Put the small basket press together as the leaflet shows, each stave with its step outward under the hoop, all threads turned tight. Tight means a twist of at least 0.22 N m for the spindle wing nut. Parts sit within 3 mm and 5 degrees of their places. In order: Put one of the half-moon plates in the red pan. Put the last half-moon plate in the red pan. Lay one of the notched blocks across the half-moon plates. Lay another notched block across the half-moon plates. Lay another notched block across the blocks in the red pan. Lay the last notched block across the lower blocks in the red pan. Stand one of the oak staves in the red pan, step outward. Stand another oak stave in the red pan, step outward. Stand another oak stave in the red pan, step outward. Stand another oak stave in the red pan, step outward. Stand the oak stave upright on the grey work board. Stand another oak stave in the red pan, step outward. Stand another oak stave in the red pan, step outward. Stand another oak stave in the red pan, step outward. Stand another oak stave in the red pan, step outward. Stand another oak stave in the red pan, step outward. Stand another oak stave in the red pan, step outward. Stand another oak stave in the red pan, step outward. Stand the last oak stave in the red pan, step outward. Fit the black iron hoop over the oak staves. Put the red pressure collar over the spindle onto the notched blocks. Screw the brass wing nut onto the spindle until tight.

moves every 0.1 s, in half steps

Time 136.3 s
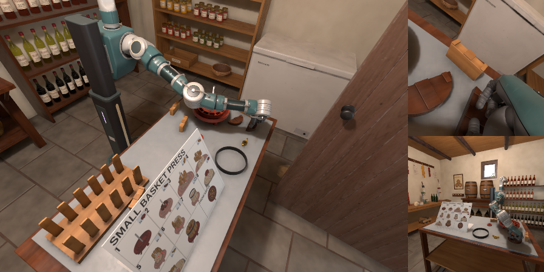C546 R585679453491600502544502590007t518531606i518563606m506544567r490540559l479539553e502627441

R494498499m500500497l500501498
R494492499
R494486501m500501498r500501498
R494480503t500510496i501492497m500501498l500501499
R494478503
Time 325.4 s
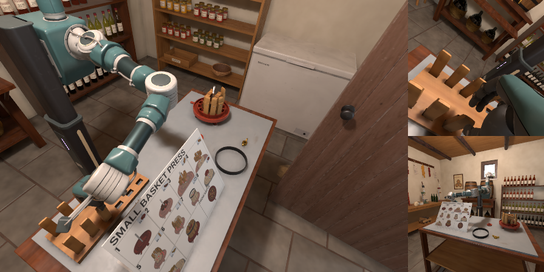C546 R434647318500600500412500547026t515526624i524567625m507567625r490540566l479539560e477588387

R501528506
R502526504t500503500i500496500m500495500
R500520504t500503500i500496500m500495500
R498512504t500503500i500496500m500495500
R498506504t500503500i500496500m500495500
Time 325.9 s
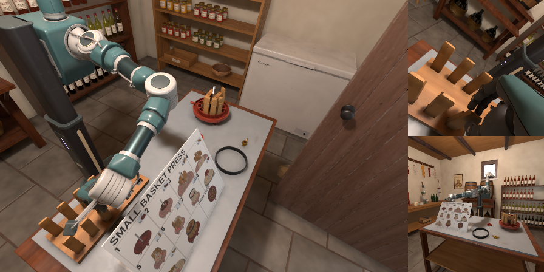C546 R435652318500600500412500547015t515531624i524562625m507560625r490540566l479539560e477589386

Rt500503500i500496500m500495500
Rt500503500i500496500m500495500
Rt499504500i500495500m500495500
Rt499499500i500495500m499500500
R500496502i500495500
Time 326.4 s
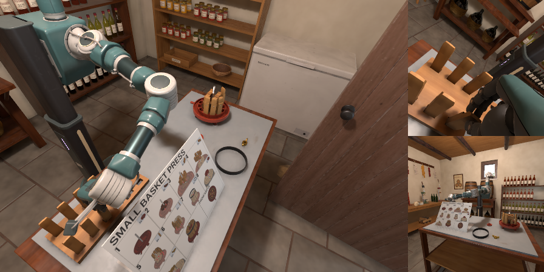C546 R434652318500600500412500547009t515532625i524555626m506556626r490540566l479539560e477589387

R500488502t500505499i500499500m500497499
R498478502t501512497i499499499m500494498r500500498l500500498
R498466504t502516496i499497498m500492497r500500497l501500497
R500458504500498500500i498495497
R501462506i499493497m499492496r500500497l501501497
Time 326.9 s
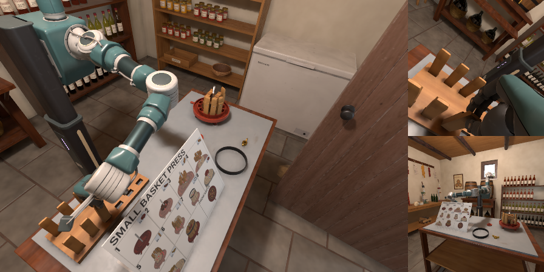C546 R434646318500600500411500546006t516535624i524556625m507555626r490540564l479539557e477587387

R507470513500494500500m499491496r500500497
R523472534500480500500l500500498
R543466560500464500500r500500497l500500498
R564466588500450500500
R575468603500440500500i498494498m499492496r500501497l500501498
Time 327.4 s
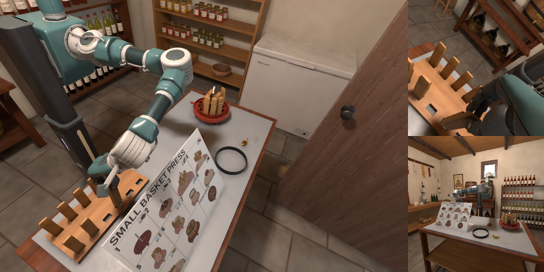C546 R443638329500600500403500524006t516534624i524555625m506554626r491540559l479540554e487576404

R578470610500434500500
R578470608500434502500l500501498e517424658
R578472608500434502500r499501498e501440661
R578472608502434502500
R578472608502436500500
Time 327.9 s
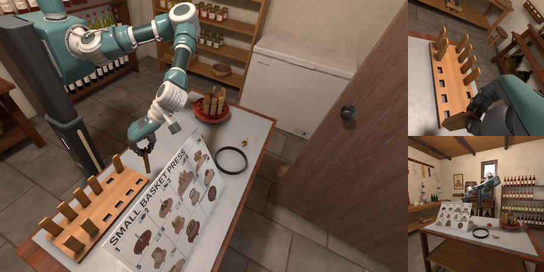C546 R466630361499600500409499458006t516534624i524556625m506554626r490542556l478541552e490555447

R579472606502436500500
R577472606502434500500r500502499l500501499
R577472604500434500500
R577472604500436498500
R577472604502436500500
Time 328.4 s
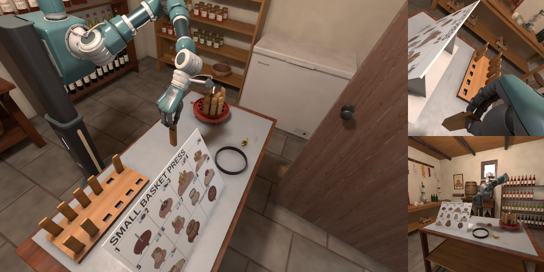C546 R485623387499600500444499417006t516534624i524556625m506554626r490543556l478542551e473544481

R579472604502436500500e425478577
R579472604500434500500
R577472606500434498500
R577470606502436498500
R577470604502436500500
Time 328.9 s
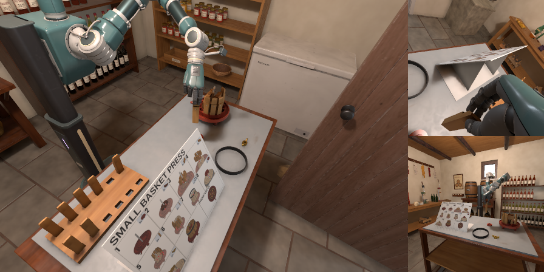C546 R508615418498600499507499400006t516534624i524556625m506554626r490543555l478542551e452537497

R577472604500434500500
R577472604500434498500
R577472604502436498500
R577472604502436498500
R575474603500434498500e498474478
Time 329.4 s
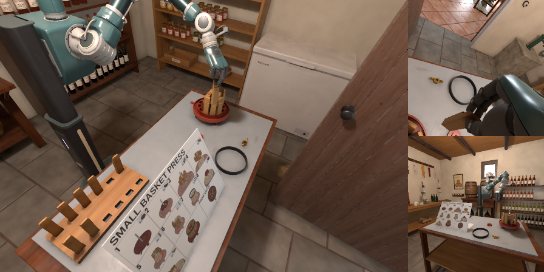C546 R529609447499600498563499422006t516534624i524556625m506554626r490543556l478542551e442528496

R573480601500436500500
R570486595502440500500
R552492569502456498500
R532496541502472498500
R512498519502486498500t500513496
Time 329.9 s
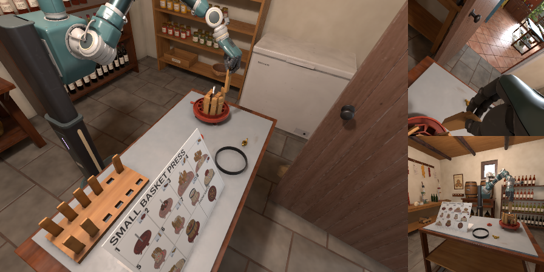C546 R543606466500600498589499454006t516534624i524556625m506554626r490543555l478542551e446523489

hold
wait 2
R496500500500500500500
hold
R496498498
R494500495
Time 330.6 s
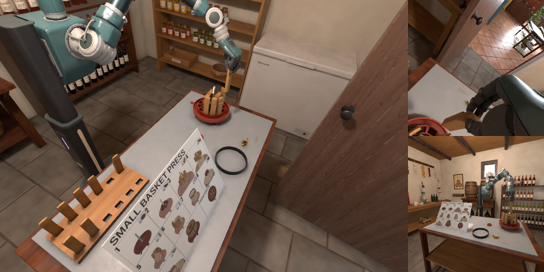C546 R543606467500600498589499455006t516534624i524556625m506554626r490543555l478542551e446523488

hold
R496498498
hold
hold
R496500500498498500500
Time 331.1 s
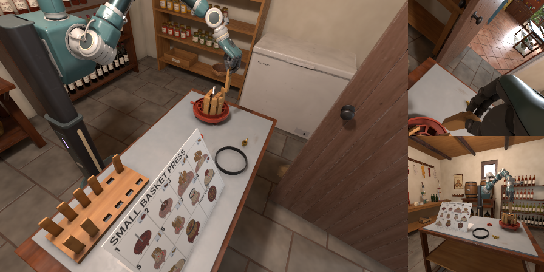C546 R543606466500600498589499455006t516534624i524556625m506554626r490543555l478542551e446522488

R496504500498494502500
R498516502498492502500e518496482
R498532500500490502500e524498476
R498562500500492502500e535516489
R498590502
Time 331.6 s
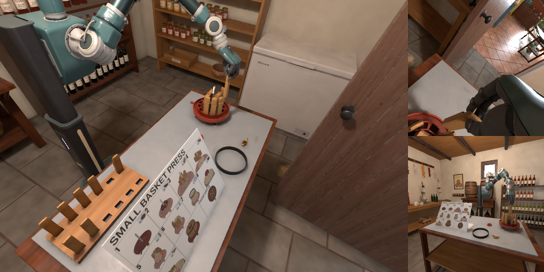C546 R543617466498600497592500461006t516534624i524556625m506554626r490543555l478542551e450523485

R498602502500498500500
R496598500
R494568497500500500500
R494538497
R496512500
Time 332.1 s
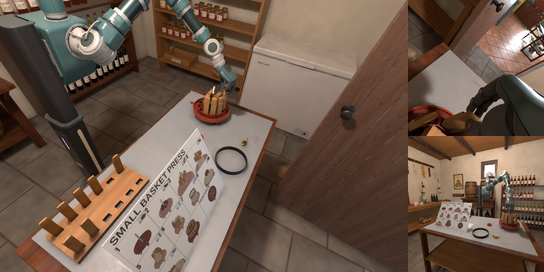C546 R543636466498600496592501461006t516534624i524556625m506554626r490543555l478542551e459532488

hold
R498498500
Rt499513496i499494498m500491496
hold
hold
hold
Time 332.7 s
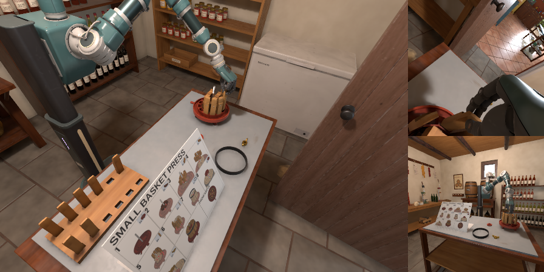C546 R543636466498600496592500461006t515534624i524555625m507554626r490543555l478542551e459533488

hold
R498496500
hold
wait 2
R496500496
R497504494
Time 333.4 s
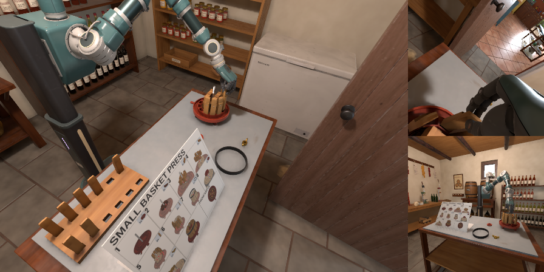C546 R543636466498600496592500461006t515534624i524555625m507554626r490543555l478542551e459533488

hold
R496502498
R496504500
R496506500
R496508500
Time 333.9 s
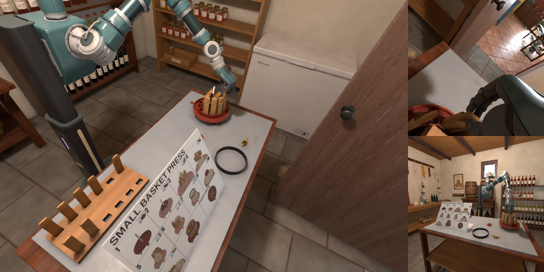C546 R543638466498600496592501461006t515534624i524555625m507554626r490543555l478542551e460534488

R496510500
Rt500513496i499496499m499491495
R498500498
hold
hold
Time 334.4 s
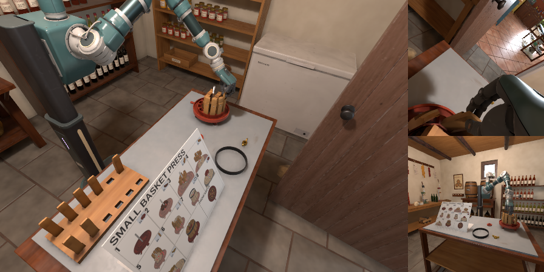C546 R543639466498600496592501461006t516534625i524556626m507554626r490543555l478542551e461535488

R498510502498502500500t500510497m499493496
R498520504496504500500t500503499i500499500m499498499
R498518504496504500500t500499500i500501500m500501500
R498508500t500499500i500502500m500501500
Rt500498500i500502500m500502500
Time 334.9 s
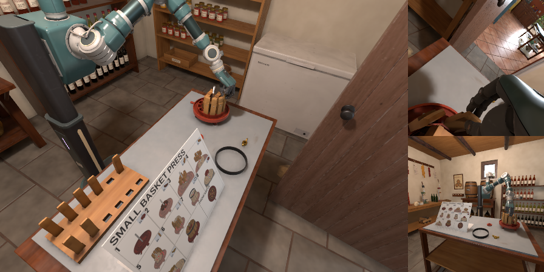C546 R543643466498600494591500459009t516532625i524557626m507556626r490543555l478542551e461539492

R496496498t500498500i500503500m500502500
R496486500t500495500i500507500m500507500r500499501l500499501
R496476500t500491500i500511500m500512500r500499502l501497503
R494458495500502500500t500494500i500509500m500510500r500498506l501497504
R487448485500508500500t499498499m500506499r500499504l501499505
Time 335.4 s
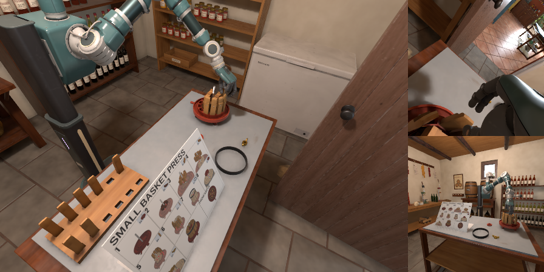C546 R543636466498600494591500458029t516524625i524568626m507568626r490541559l479539554e459536491

R469458461500522500500r500497504l500500504
R450480435500538500500t500501500r500499505l500500502
R434498412500550500500m499500500l500500502e486514525
R423506396500558500500r500501503e494520524
R418506390502562500500l500500502e503522516
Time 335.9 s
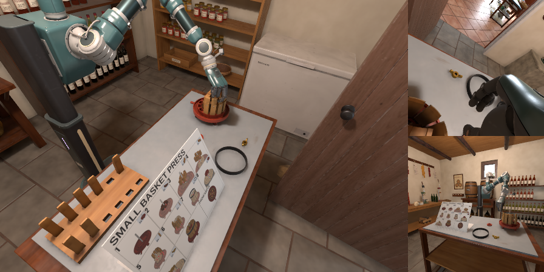C546 R528633445496600496566500425028t515525624i524569626m506568625r490540565l478540558e453534494

R418506390500564500500i500499500r500500501e511524509
R418506390500564500500e522524500
R418508388500564500500l501500501e533524493
R418508388500564500500
R418508390498562500500
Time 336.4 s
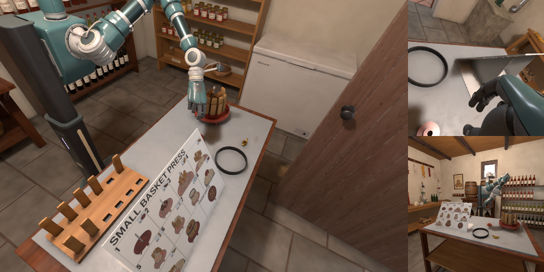C546 R507635415496600500514500401028t515525624i524568626m506568625r490540566l479539560e459539493

R416506390498562500500
R416506390500562500500
R418508390500564500500e568532438
R418508390498564500500e569536430
R418506392498562500500e566536416
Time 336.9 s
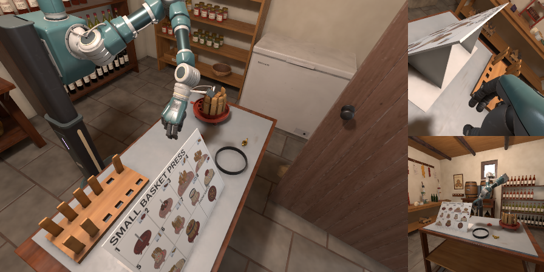C546 R488637389497600501462500408028t515525624i524568626m506568625r490540566l479539560e475545478

R418506392498562500500e563536401
R418506390498562500500e560542391
R418506390498562498500e553548382
R416508392498562498500e542550371
R416508392498562500500
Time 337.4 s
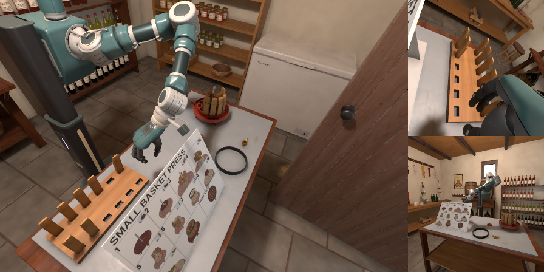C546 R467639359499600502417500444028t515525624i524568626m506568625r490540566l479539560e490555449

R418506392500564500500
R418506392498564500500
R416506392498562500500
R418508392498562500500
R418508392498562500500
